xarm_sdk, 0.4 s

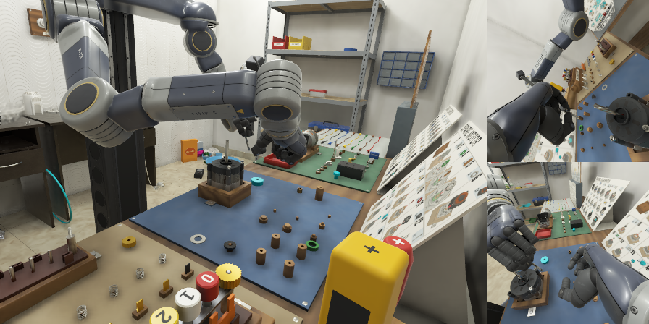R 503 -49 158, -61 27 -75, 41 91 -1, 9, tips 18 30 106, 17 64 108, 6 43 74, -10 40 66, -21 39 59. L 432 -18 177, 47 -28 -84, -12 92 -37, 0, tips 17 -37 106, 19 -52 108, 7 -44 69, -10 -42 61, -21 -40 55. Base. Camera 764 -585 332, -49 82 -32, 85 53 6
right.set_servo_cartesian([503.4, -48.8, 158.1, -179.0, -41.4, 154.9])
right.set_gripper_position(80)
right.move_thumb(17.6, 29.6, 106.0)
right.move_index(17.5, 64.4, 108.2)
right.move_middle(6.5, 43.0, 73.7)
right.move_ring(-10.1, 40.1, 66.2)
right.move_little(-21.1, 39.1, 59.3)
left.set_servo_cartesian([431.8, -18.4, 176.7, -156.0, 23.9, -162.6])
left.set_gripper_position(0)
left.move_thumb(17.2, -36.9, 106.0)
left.move_index(18.9, -52.5, 108.2)
left.move_middle(6.7, -43.7, 68.6)
left.move_ring(-10.0, -41.5, 60.7)
left.move_little(-21.4, -40.3, 55.0)
base.move(0.0, 0.0, 0.0)

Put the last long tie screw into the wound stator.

right.set_servo_cartesian([482.5, -113.5, 164.4, -178.3, -26.8, 150.5])
right.set_gripper_position(82)
right.move_thumb(17.6, 29.6, 105.9)
right.move_index(17.1, 64.3, 108.2)
right.move_middle(6.4, 43.1, 73.9)
right.move_ring(-10.2, 40.2, 66.2)
right.move_little(-21.2, 39.7, 58.6)
left.set_servo_cartesian([369.3, -36.6, 177.9, -166.3, 9.8, -162.8])
left.move_thumb(17.5, -38.6, 105.4)
left.move_index(18.7, -50.5, 107.2)
left.move_middle(6.6, -43.8, 68.6)
left.move_ring(-10.2, -41.6, 60.6)
left.move_little(-21.1, -40.3, 54.9)
base.move(0.1, 0.1, 0.0)
